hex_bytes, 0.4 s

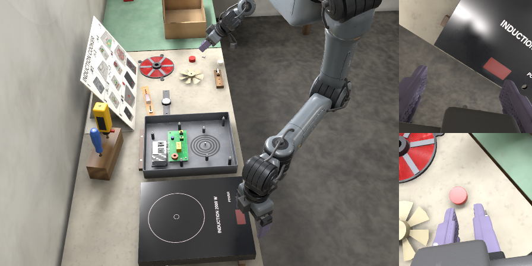R 16 1038 1509, -57 79 22, 38 2 92, 22. L 144 965 576, 0 100 0, -47 0 88, 94. Base. Camera 1900, 0 73 68, 100 0 0

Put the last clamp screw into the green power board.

71294196687C90D72BC37800800800800800800000800800800
